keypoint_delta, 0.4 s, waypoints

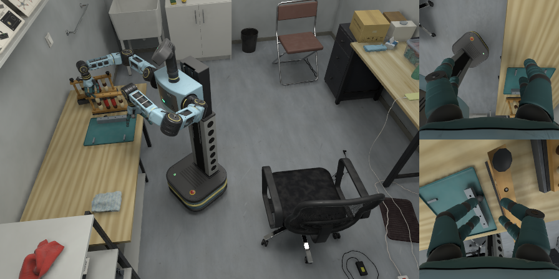R -900 1268 1656, 0 100 0, 22 0 97, 36, tips 19 -26 131, 19 26 131, -19 26 132, -19 -26 131. L -464 1135 1203, 0 100 0, -100 0 -8, 112, tips 19 66 131, 19 -66 131, -19 -66 131, -19 66 131. Base. Camera 2262, -4 74 68, 100 5 0

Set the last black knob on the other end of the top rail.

R511507493527499498473500497i500500500m500500500r500500500 B500500500
